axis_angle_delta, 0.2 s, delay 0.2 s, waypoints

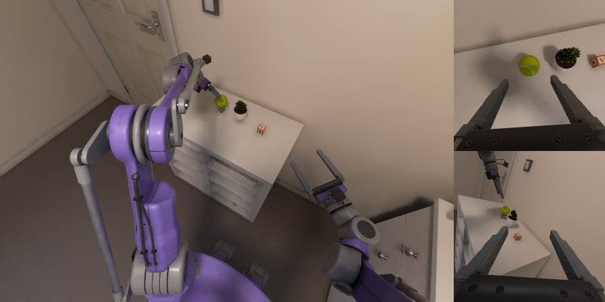R 417 -22 998, 65 76 -7, 74 -60 31, 80. L 572 463 943, 54 -6 -84, -11 -99 0, 80. Camera 18 36 1539, 45 28 -85, 53 -85 0

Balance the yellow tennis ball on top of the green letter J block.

done
